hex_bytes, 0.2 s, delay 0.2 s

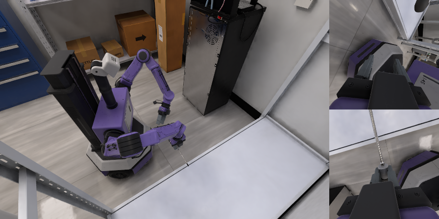R 55 955 496, 0 100 0, -90 0 -44, 22. L -60 974 707, -33 69 -64, -39 -72 -58, 58. Base. Camera 1312, -2 76 65, 100 3 0

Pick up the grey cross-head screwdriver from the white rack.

6F179F77C8188008C8DBE8A98757676978EF78360E800800800
